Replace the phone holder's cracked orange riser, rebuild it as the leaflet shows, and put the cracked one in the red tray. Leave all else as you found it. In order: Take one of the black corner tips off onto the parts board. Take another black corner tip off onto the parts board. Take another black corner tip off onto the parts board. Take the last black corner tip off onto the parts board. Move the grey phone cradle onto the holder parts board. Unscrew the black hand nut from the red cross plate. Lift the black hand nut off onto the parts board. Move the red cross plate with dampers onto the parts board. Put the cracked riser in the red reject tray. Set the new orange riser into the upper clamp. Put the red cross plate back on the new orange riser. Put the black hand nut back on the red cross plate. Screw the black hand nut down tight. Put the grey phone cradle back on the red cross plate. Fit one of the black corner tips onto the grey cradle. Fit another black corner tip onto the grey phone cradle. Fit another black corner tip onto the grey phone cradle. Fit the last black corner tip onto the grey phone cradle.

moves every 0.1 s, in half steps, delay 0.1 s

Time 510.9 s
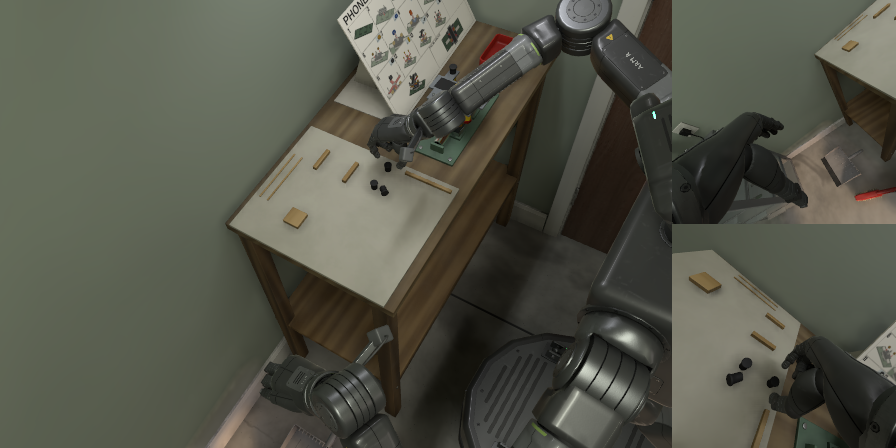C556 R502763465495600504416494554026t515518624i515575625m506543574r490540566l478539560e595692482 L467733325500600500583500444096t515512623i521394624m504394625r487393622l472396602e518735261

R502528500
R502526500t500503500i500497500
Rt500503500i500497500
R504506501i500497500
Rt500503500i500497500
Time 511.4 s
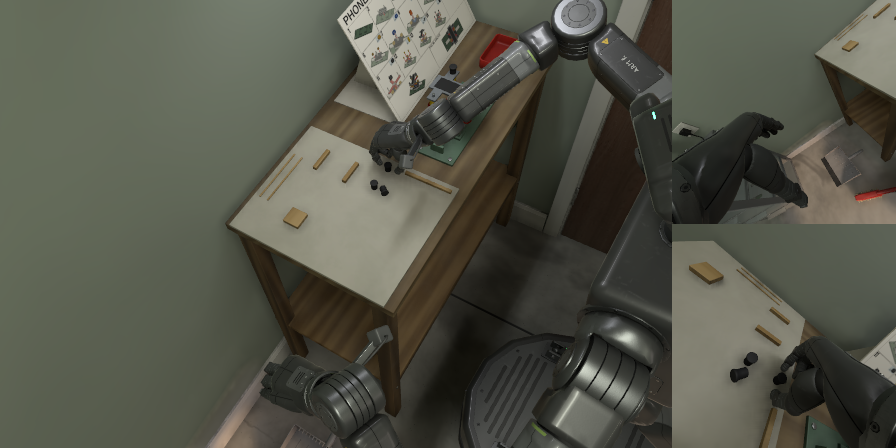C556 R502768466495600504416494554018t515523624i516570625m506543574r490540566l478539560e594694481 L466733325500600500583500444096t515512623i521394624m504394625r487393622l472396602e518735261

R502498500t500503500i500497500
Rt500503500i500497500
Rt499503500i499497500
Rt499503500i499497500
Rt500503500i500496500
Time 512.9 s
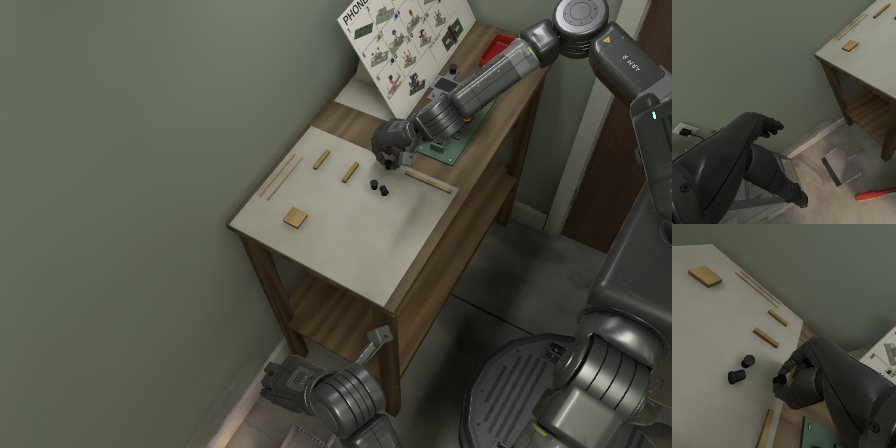C556 R502766466495600504416494554002t515534624i516558625m506543572r490540564l479540558e594693481 L467733325500600500583500444096t515512623i521394624m504394625r487393622l472396602e518735261

Rm500500497r500500497
Rm500500497r500500497l500500498
Rm500500497r500500497l500501498
R504486501
R506464501m500500497r500501497l500501498
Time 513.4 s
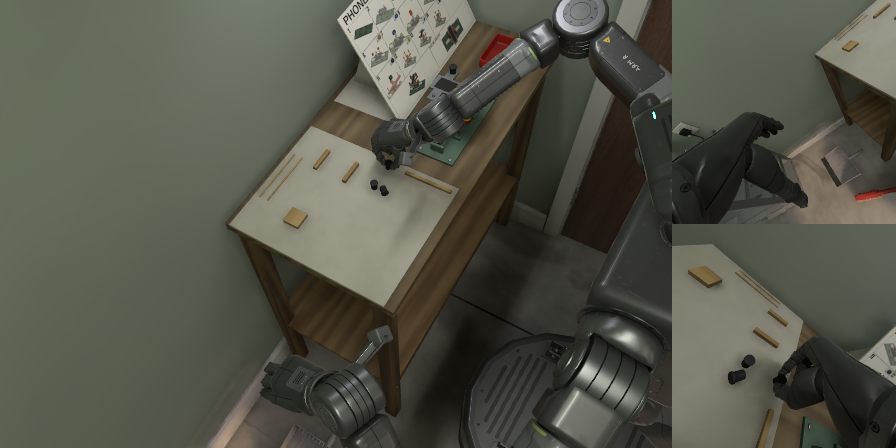C556 R502766466495600504416494554001t515534624i516557625m507544568r490540559l479540554e594693481 L467733325500600500583500444096t515512623i521394624m504394625r487393622l472396602e518735261

R511432505
R521406513m500500497l500501498e533452506
R534394520r499501499e547444510
R541392525e559444510
R552402533m500501499r500501499e569456513
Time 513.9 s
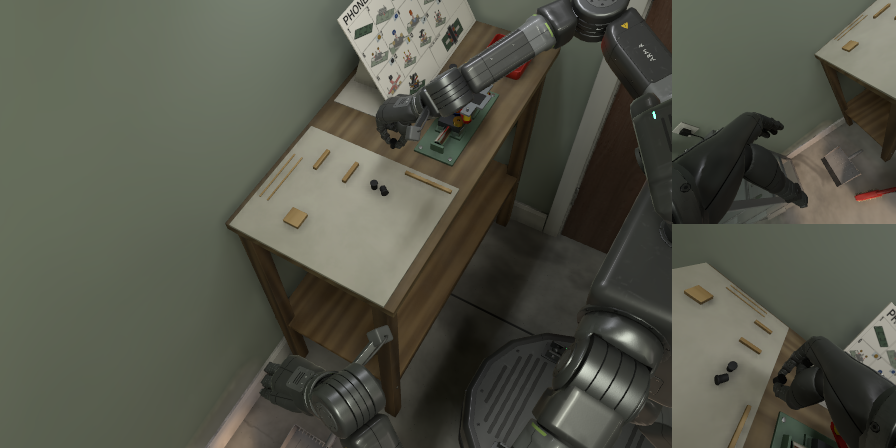C556 R506748468495600504416494554001t515534624i516557625m507544564r490542557l478542551e600685483 L467733325500600500583500444096t515512623i521394624m504394625r487393622l472396602e518734261

R567420543e581470516
R584448553
R597474561
R601490563
R601496563
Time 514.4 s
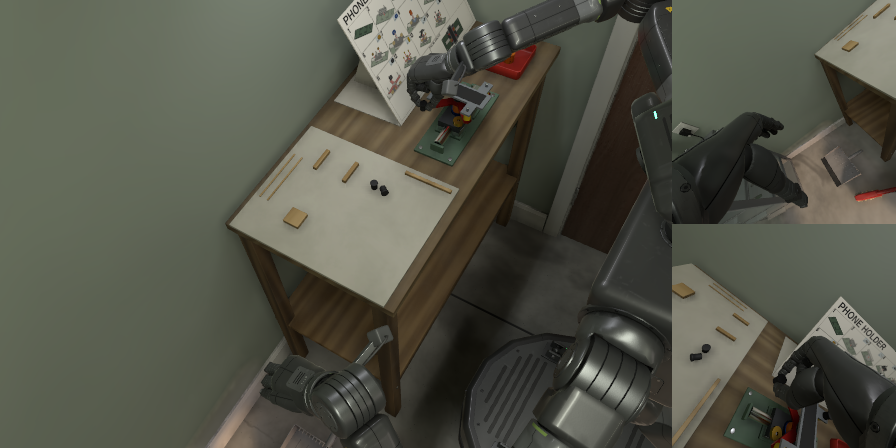C556 R525734480495600504416494554002t515534624i516557625m507545563r490542556l478542551e621680487 L467733325500600500583500443096t515512623i521394624m504394625r487393622l472396602e518734261

R599498561e610530506
R601500561e611532498
R601502561e608538492
R599508561e602546487
R584520553
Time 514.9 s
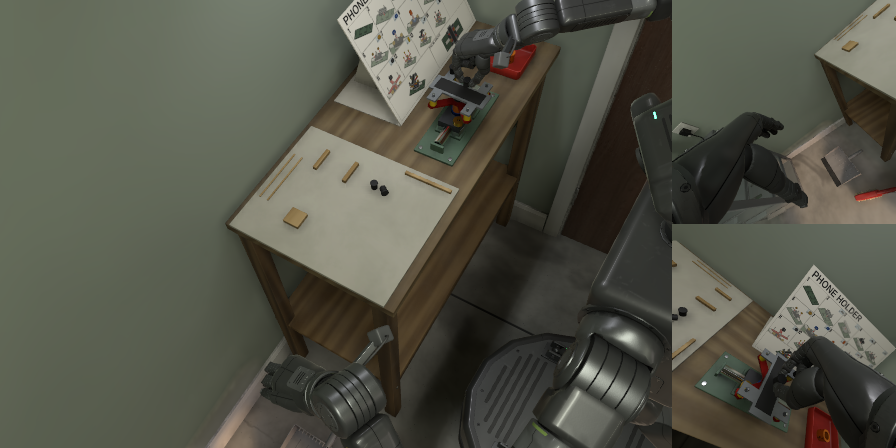C556 R549734495494600503416493554002t515534624i516557625m507545563r490542556l478542551e648688488 L467733325500600500583500444096t515512623i521394624m504394625r487393622l472396602e518735261

R562534538
R534534520
R513518510
R502504502
hold
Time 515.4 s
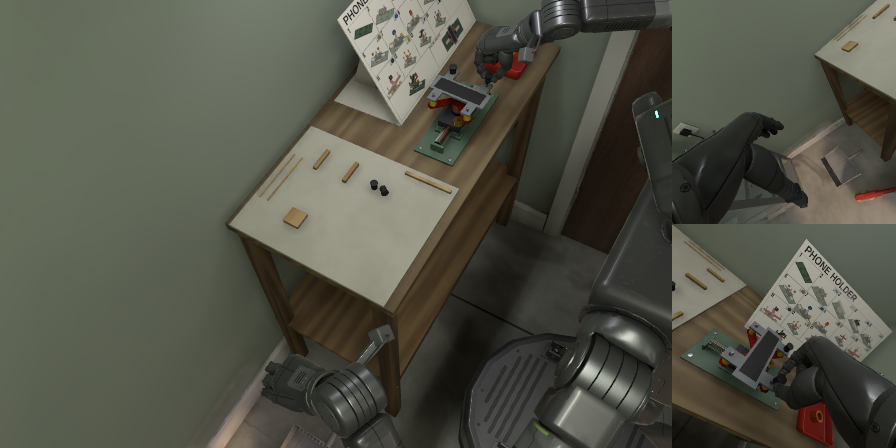C556 R560740502495600503416494554002t515534624i516557625m507545563r490542556l478542551e662696486 L467733325500600500583500444096t515512623i521394624m504394625r487393622l472396602e518735261

hold
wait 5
R498500500
hold
hold
hold
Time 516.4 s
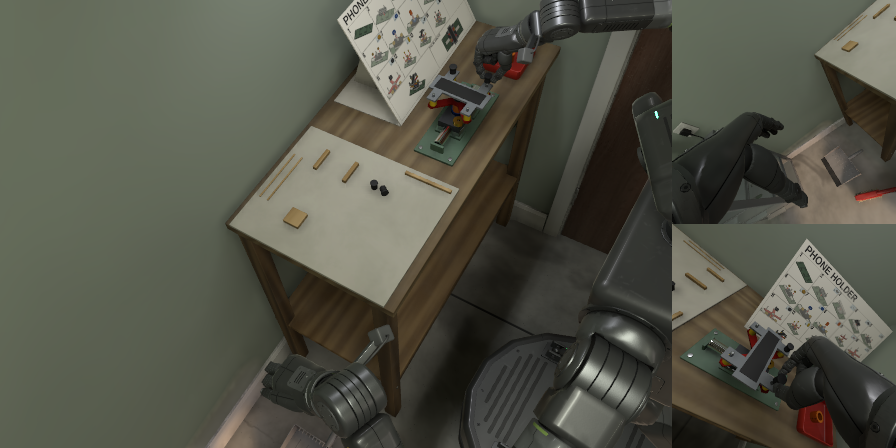C556 R559740501495600503416494554002t515534624i516558625m507545563r490542556l478542551e661696486 L467733325500600500583500444096t515512623i521394624m504394625r487393622l472396602e518735261

R500506502
R498512502
R498514502
R498510500
hold
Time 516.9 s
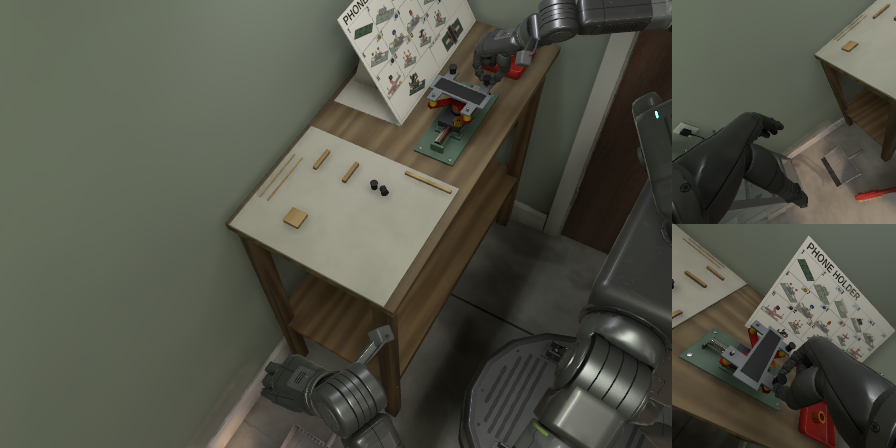C556 R559742502495600503416494554003t515533624i516558625m507545563r490542556l478542551e661696486 L467733325500600500583500444096t515512623i521394624m504394625r487393622l472396602e518735261

hold
R500504502
hold
hold
R500502502498500500500
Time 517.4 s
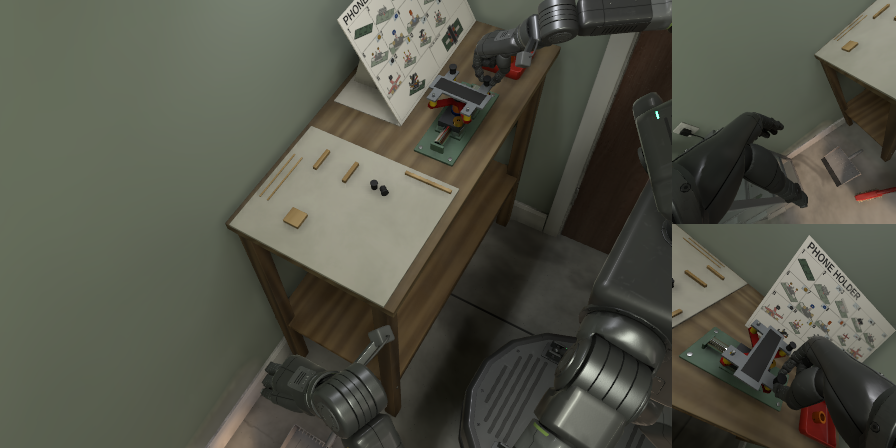C556 R559742501495600504416494554003t515534624i516558625m507545563r490542556l478542551e661696486 L467733325500600500583500444096t515512623i521394624m504394625r487393622l472396602e518735261

hold
Rt503515495i502487495r499501500
hold
hold
R500504500t504523491i504479491
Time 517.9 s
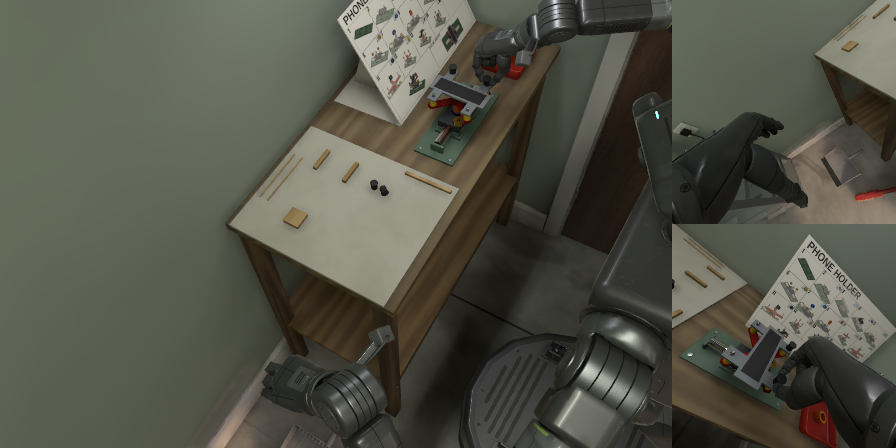C556 R559742502495600503416494554003t515534624i516558625m507545563r490543556l478542551e661696486 L467733325500600500583500444096t515512623i521394624m504394625r487393622l472396602e518735261

Rt504528488i505475488
Ri505474488
Rt504528488i505474487
R500506502
R500508502
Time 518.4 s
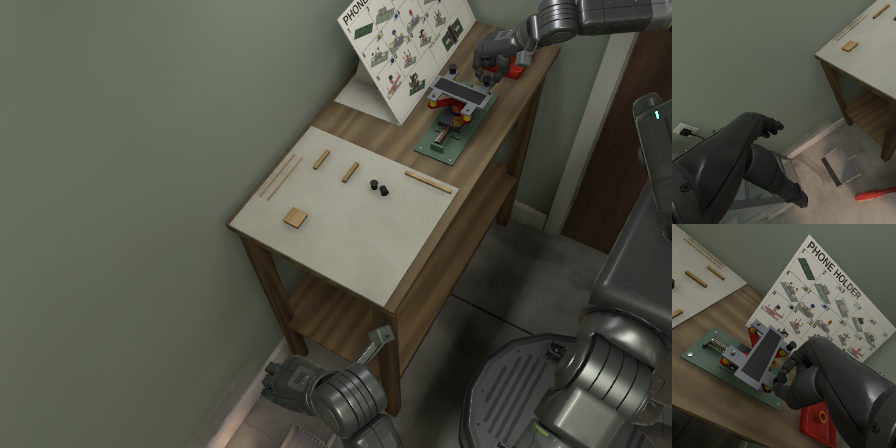C556 R559743501495600503416494554002t515534624i516558625m507545563r489543556l478542551e661696486 L467733325500600500583500444096t515512623i521394624m504394625r487393622l472396602e518735261

R500516502
R500524502
R500524502
R502516502500500500500
hold
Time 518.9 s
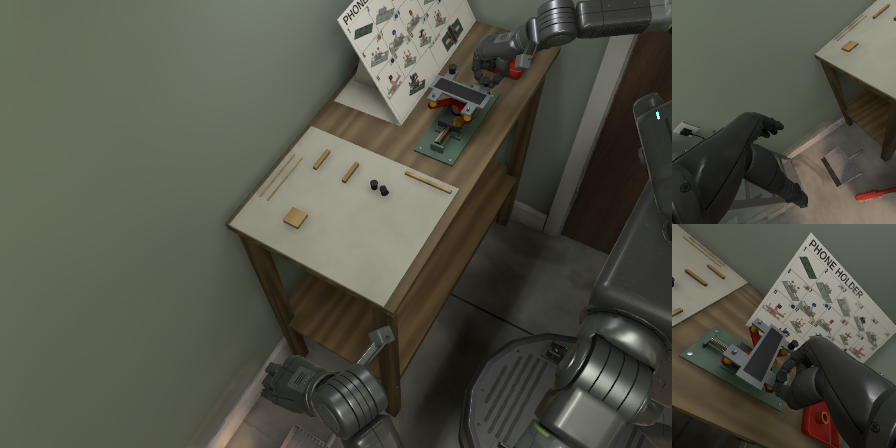C556 R559744501494600503416494554001t515535624i517557625m507545563r489543556l478542551e661697486 L467733325500600500583500444096t515512623i521394624m504394625r487393622l472396602e518734261

hold
R501516504t506529487i505474487
R501516506i505473487
hold
R501516504
